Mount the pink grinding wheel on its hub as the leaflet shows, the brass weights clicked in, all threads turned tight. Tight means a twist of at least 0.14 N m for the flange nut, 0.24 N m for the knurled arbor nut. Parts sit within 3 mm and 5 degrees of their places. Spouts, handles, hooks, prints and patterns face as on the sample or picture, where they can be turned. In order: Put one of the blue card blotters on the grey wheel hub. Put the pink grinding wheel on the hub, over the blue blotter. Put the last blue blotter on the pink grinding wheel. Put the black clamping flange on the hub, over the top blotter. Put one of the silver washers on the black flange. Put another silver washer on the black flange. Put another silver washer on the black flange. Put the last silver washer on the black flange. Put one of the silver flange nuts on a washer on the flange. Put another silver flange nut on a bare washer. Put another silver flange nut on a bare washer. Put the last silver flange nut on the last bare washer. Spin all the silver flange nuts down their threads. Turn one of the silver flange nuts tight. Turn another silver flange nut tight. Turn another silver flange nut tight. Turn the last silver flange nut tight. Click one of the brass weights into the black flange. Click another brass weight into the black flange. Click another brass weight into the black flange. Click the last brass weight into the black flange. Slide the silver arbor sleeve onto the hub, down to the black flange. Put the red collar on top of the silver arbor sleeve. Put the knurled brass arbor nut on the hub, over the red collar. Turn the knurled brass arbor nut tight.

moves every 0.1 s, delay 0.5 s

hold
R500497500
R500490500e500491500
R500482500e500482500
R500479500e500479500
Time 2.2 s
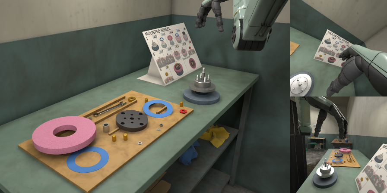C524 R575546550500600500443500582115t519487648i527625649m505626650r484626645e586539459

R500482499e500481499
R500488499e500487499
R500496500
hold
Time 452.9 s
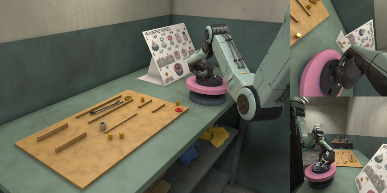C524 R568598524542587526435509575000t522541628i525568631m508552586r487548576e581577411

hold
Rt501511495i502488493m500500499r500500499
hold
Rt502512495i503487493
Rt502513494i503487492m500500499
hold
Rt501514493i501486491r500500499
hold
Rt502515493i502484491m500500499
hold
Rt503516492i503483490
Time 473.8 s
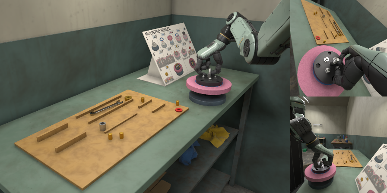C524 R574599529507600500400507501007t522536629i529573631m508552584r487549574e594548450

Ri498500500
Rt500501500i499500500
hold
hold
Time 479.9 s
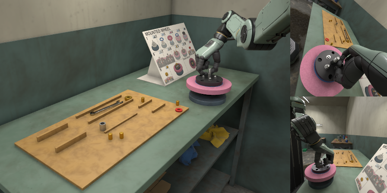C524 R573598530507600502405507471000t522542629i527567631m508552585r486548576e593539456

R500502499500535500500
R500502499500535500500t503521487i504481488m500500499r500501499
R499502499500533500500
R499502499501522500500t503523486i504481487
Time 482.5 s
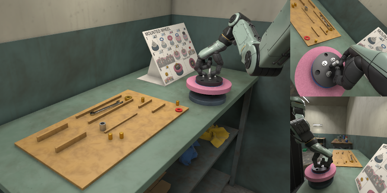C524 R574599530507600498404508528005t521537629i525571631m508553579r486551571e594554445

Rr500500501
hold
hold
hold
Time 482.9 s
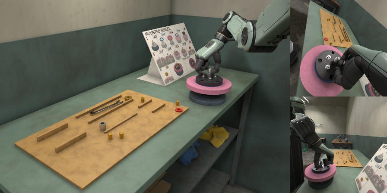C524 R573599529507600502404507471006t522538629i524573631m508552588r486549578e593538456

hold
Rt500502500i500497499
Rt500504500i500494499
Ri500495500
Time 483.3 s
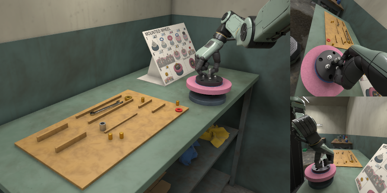C524 R573599529506600502406507467005t522539628i524573631m508553589r486548580e593537457

Rt500499500i501495500
Ri500495500
Rt500501499i500499499
R501500500500504499500t501504498i501497498m500500499r500500499
R502500501500515499500t501506498i501497498m500500498r500500498
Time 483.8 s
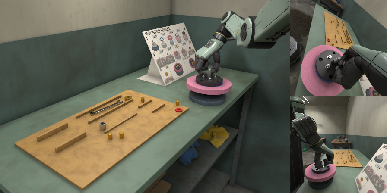C524 R573599529507600502406507468001t522540629i524570630m508553589r486548580e593537457

R502500501501526500500i501496498m500500497r500500497
R502500500501531500500t501506498i501495498
R502500500500534500500i501494498m500500498r500500498
R502501500500535500500t501507497i501494497
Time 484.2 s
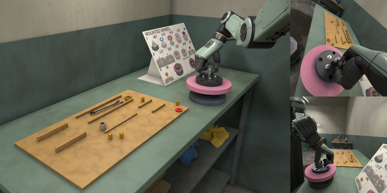C524 R573599529507600502405507468001t522540629i525567630m508553589r486548580e593537457

R502501500500535500500i501493497m500500498
R502501500500534500500
R501501500501534500500t502509496i501492496r500501499
R501501499501535500500
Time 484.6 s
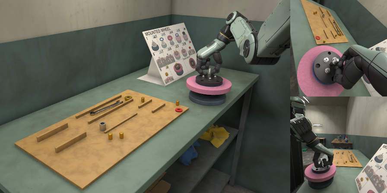C524 R574598530508600500400508501000t522541629i525567631m508553587r486548577e594548449

R501501499500533500500
R500501500500521500500t502511495i501491495m500500499r500500499
Ri502490494
hold
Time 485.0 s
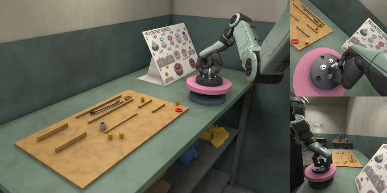C524 R575598530506600495418508557000t522541629i525567631m508553585r486549576e593560438

Rt502512494i502489494
Rm500500499r500500499
Rt501506497i501495497
R499501500500499500500t501500500i501500500m500500501r500500501
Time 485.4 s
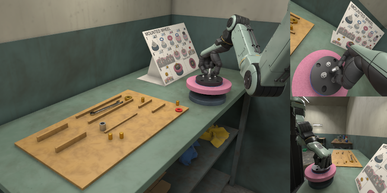C524 R575598529504600494446507584000t522541629i525567631m508553584r486549575e591567430

R499501500500489500500t500499500m500500501r500500501
R498501500500473500500i500501500
R498500500500464500500t500498500i500502500
R499500500500461500500t500498500i500503500
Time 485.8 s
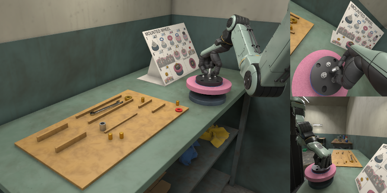C524 R575598529504600494446507584000t522541629i525567631m508553583r486549574e591567429

R499500500500460500500t500495500i500505500
R499499500500460500500t500497500
R499499500500460500500t501500500i499504500m500500503r500499502
R498499499499463500500t501503500m500500504r500499504
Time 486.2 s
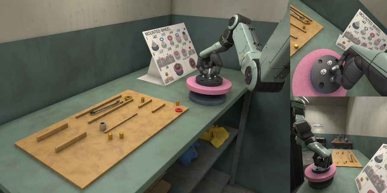C524 R574599529506600495425508566001t522540629i525567631m508553584r486549575e592565433

R499499499499467500500t500503500i499501500m500500504
R499499499500477500500m500500503r500500503
R499499499500490500500
hold
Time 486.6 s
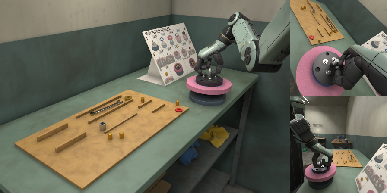C524 R574599530508600500401508510007t522536629i525572631m508553584r486549575e594553445

hold
hold
hold
hold
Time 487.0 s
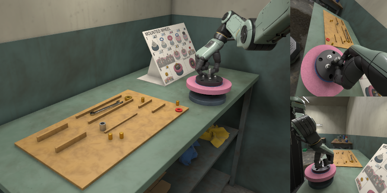C524 R573599529507600502405507468005t522539629i524574631m508553589r487548579e593538456

Ri500499500
Rt500503500i500496500
Rt500504500i500495500
Rt500504500i500495500
Rt500499500i501495500
Ri501495499
Rt501507496i501493496m500500499r500500499
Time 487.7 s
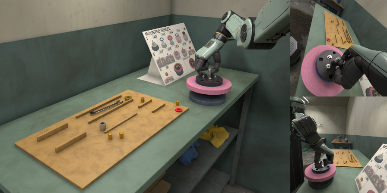C524 R573599529507600502406508468005t522539629i524574631m508553589r486548579e593537457

Rt500505497i500497497m500500498r500500498
Rt501507497i501496497m500500497
R501500501500508500500i501495497r500500498
R501500501500522501500i501494497m500500498
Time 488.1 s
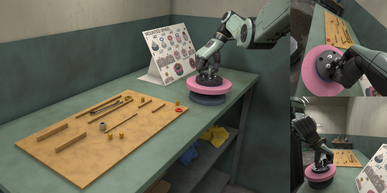C524 R574598529507600502406508468000t522542629i524569631m508553589r486548579e593537457

R501500501501531501500t501507497i501493497r500501498
R501500500501533500500
R501500500500534500500t501508496i501493497m500500499
R501501500500534500500
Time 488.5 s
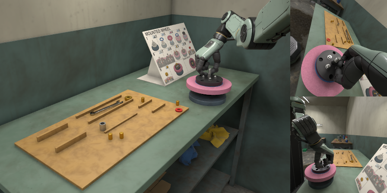C524 R573599529507600502406508468000t522541629i524568631m508553587r486548578e593537457

R501501500500534500500t502510495i502492496r500500499
R501501500500534500500
R501501500500534500500t502511494i502491495m500500499
R501500499501535500500
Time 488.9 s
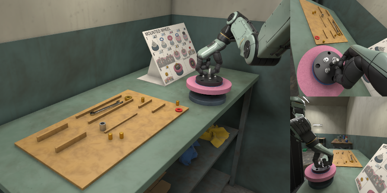C524 R574598530507600500400507503000t522541629i525567630m508553586r486549576e594550447

R500500499501527500500t502512494i501490495r500500499
R499500500500512500500
Rt503514493i502489494m500500499
hold
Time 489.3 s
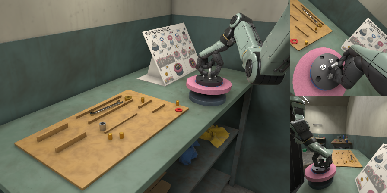C524 R575598530506600496419507558000t521541629i525567631m508553585r486549575e593562436

Rt503515492i502488493
Rt502510495i501492496
Rt501502499i500498499
R498501500500494500500t500499500i500501500
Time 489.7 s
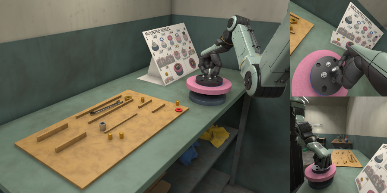C524 R575598529503600494446507584000t521541629i525567631m508553584r486549574e591567429

R498501500500479500500
R498501500500466499500t500499500i500502500
R498500500500461500500t500498500i500502500
R498500500500460500500t501495500i500505500
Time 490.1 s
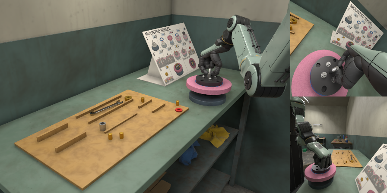C524 R575598530504600494446507584000t521541629i525567631m508553583r486549574e591567429

R499500500500460500500t500495500
R499499499499460500500t501498500i499504500m500500503r500499503
R499499499499469500500t501502500m500500505r500499504
R499499500500485500500i499501500r500499504
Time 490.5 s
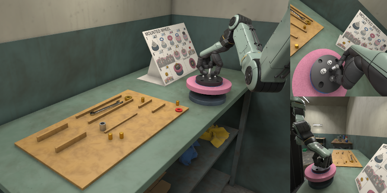C524 R575599530506600496424507565001t521540629i525568631m508553583r486549574e593563434

R500499499500496500500m499500503r500500503
R500499499m499500502
R500500500
Rt500501500m500500501r500500501
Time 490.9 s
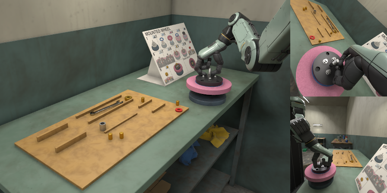C524 R574599529507600500401507508008t521536629i525573631m508553584r487549574e594550447

hold
hold
R499500499500487500500
R499500498500474500500
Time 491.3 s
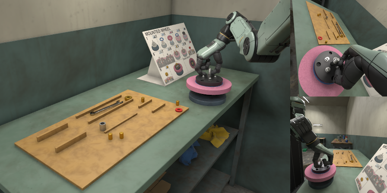C524 R574598529507600501400507494006t522538629i524574631m508553589r487548579e594546451

R499499500500478500500
R499499500
hold
hold
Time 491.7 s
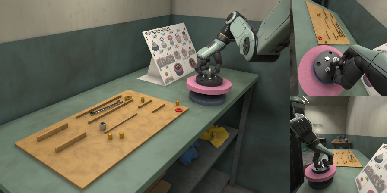C524 R574599530507600501400507495005t522539629i524574631m508553589r487548580e594546451

Ri500499500
Rt500504500i500495500
Rt500505500
Ri501495500
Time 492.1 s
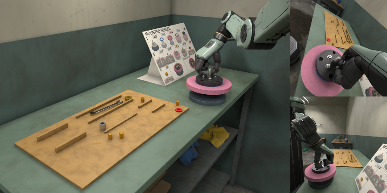C524 R573599529507600503406507468005t522539629i524574631m508553589r487548580e593538457

Rt500499499i501495500
Ri500497500
Rt501509495i501492495m500500499r500500499
Rt502519490i503485490m500500496r500500497
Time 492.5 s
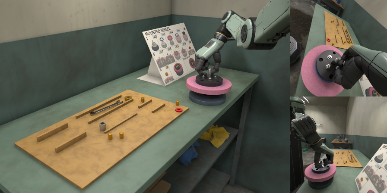C524 R573598529507600503406507468003t522540629i524572631m508553589r487548580e593538457

Rr500500496
Rt503520490i503484490m500500496
Rm500500496r500500497
Rt504520489m500500496r500500497
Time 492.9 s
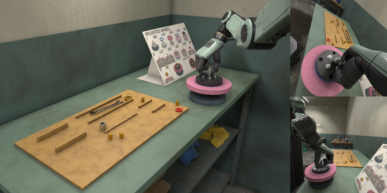C524 R573598529507600503406507468000t522541629i525568632m508553589r487548580e593538457

Rt504520488i502482488m500500497r500501497
hold
R500501499500509500500t504521488i502481488m500500498r500501498
R500501500500521500500t504522487i503481487r500501498
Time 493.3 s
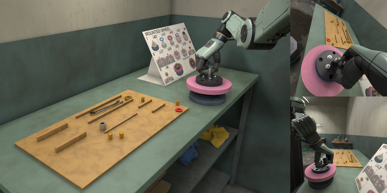C524 R573598529507600503406507468000t521541629i525567631m508553585r487548576e593538457

R500501500500529501500
R500501500500533501500t505523486i504480486
R500501500500534500500
R500501500500535500500t505524485i504479485
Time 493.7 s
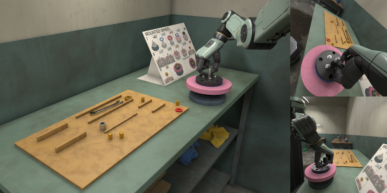C524 R573598529507600502406507468000t521542629i526567631m508553581r487549573e593538457

R500501500500535500500
R500501499500535500500t505525485i505478485m500501499r500500499
R500501499501535500500t505526484i504478484
R500501499501534500500
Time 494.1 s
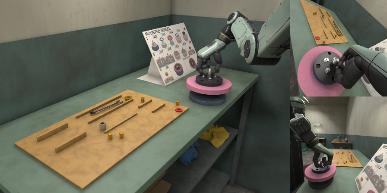C524 R574598529507600500400507501000t521542629i525567631m508553580r486550571e594550448

R500501500500526500500t507527483i505477483m500500499r500501499
R499501500500513500500
Rt508528482i505476482
hold
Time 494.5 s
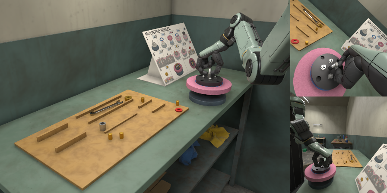C524 R575598529506600495418507557000t521542630i525567631m508553580r486550571e593562436

hold
Rt504516492i502486492
R499501500500496500500t499500500i500499500
R498501500500483500500t500499500i500501500
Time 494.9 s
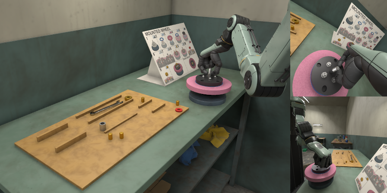C524 R575598529504600494445507583000t519542630i525567631m508554578r486551569e591567429

R498501500500469500500
R498501500500462500500t500499500i500502500
R498500501500460500500t500498500i500502500
R498500500500460500500t501495500i500505500m500500501r500500501
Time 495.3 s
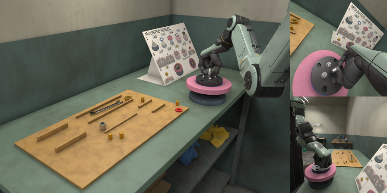C524 R575598529504600494445507583000t519542630i525567631m508553578r486551569e591567429

R498500500500461501500t502495499m500499505r500498505
R499499499499464501500t502499499m500499508r500498507
R500498499500477500500t502502499m500499508r500498507
Ri499500499m500500506r500499505
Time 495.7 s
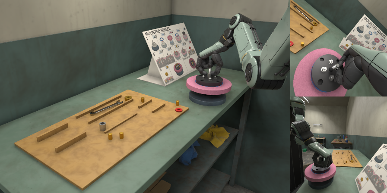C524 R574599529506600496417507555001t519541630i524569631m508553578r486551569e593562436

hold
Rm500500502r500500502
hold
hold
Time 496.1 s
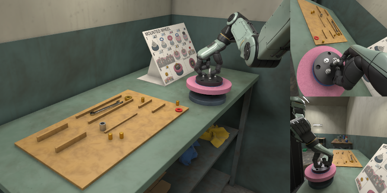C524 R573599529507600500400507498007t521536629i524573631m508552583r487549574e594548449

hold
hold
hold
hold
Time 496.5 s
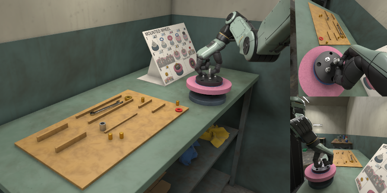C524 R573598529507600501401507492005t522539628i524573631m508552589r487548579e594546451

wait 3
Rt500503500i500497500
Rt500504500i500495500
Rt500504500
Rt500499500i500495500
R499500500i500495500
Ri500495500
Rt501503499i501497498
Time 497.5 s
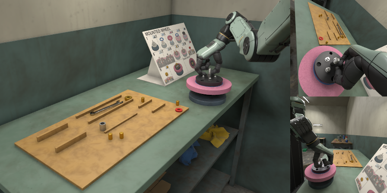C524 R573598529507600501401507492004t522539628i524573631m508552589r487549579e594546451

Rt502514494i503489493m500500498r500500498
Rt504526486i505479484m500500496r500500496
Rt505532479i506473477
Rm500500496r500500497
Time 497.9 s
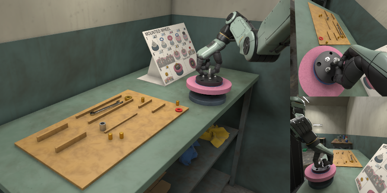C524 R574598529507600501401507492000t522541629i524568631m508552589r487549579e594546451

Rt505533478i506471476m500500496r500500497
Rt506533478m500500496r500500497
Rm500500496r500501497
Rm500500496r500501497
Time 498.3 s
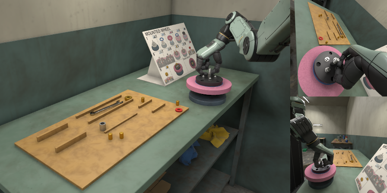C524 R573598529507600501401507492000t523541629i527566631m508552587r487549577e594546451

R500501501499503500500
R500502502499516500500m500501497r500501497
R501502502500529500500
R501502502500534500500
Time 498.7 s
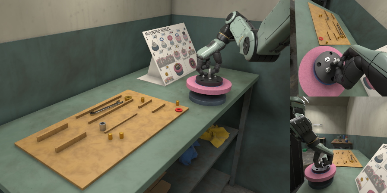C524 R573598529507600501401507492000t521541630i525567632m508552582r487549573e594546451

R502502502500535500500m500501499r500501498
R502502502500536500500
R502502502500536500500
R502502501500536500500
